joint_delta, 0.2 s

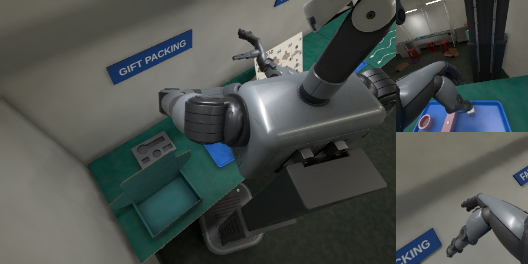R joints -2 37 -22 110 -127 -10 -133, 542 -62 1242, 50 86 -7, 80 -43 42, 96, tips 17 -13 122, 29 106 123, 6 107 125, -18 107 121. L joints 48 22 -87 72 -75 78 96, 251 -19 947, -33 28 -90, 78 62 -10, 53, tips 17 -12 124, 27 -82 125, 6 -82 124, -13 -40 67. Torso joints 882. Base. Camera -169 314 1838, 48 -14 -87, -25 -97 2

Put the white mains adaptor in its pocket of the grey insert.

L504428459416455483471501t500500500i500500500m500500500r500500500
